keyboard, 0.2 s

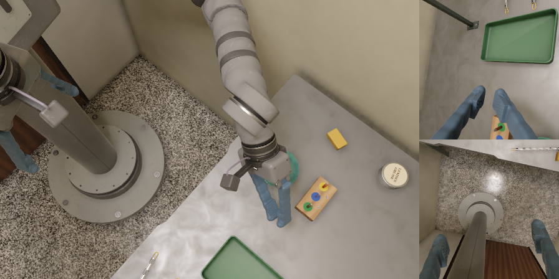R -265 563 217, 0 100 0, -34 0 -94, 124. L 131 786 104, 27 73 -63, -56 65 51, 13. Camera 1736, -1 95 32, 100 1 0

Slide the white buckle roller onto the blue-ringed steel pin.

L> a11 f15 w5 i9 e10 l10
